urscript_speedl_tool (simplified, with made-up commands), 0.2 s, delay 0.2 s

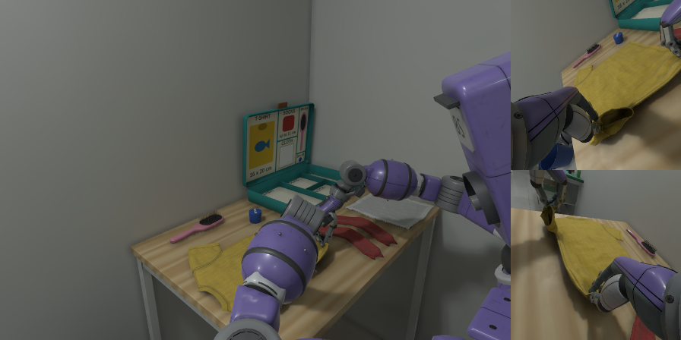R 201 531 859, 14 98 -14, -99 15 4, 0, tips 17 47 121, 23 58 126, 4 53 124, -12 50 122. L 40 500 636, 8 99 -7, 67 -11 -74, 0, tips 14 -48 120, 19 -60 126, 3 -54 125, -12 -51 122. Base. Camera 581, -1 33 94, 100 2 0

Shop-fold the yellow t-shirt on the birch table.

right: speedl(in_tool([-0.018, 0.017, -0.012, 0.19, 0.20, -0.01]), a=5)
right: rq_move(255)
right: set_thumb([0.000, 0.000, 0.000])
right: set_index([0.000, 0.000, 0.000])
right: set_middle([-0.001, -0.006, -0.001])
right: set_ring([0.000, 0.000, 0.000])
left: speedl(in_tool([-0.005, -0.077, -0.032, -0.17, 0.00, 0.00]), a=5)
left: rq_move(255)
left: set_thumb([0.000, 0.000, 0.000])
left: set_index([0.000, 0.000, 0.000])
left: set_middle([0.000, 0.000, 0.000])
left: set_ring([0.000, 0.000, 0.000])
set_base([0.000, 0.000, 0.00])
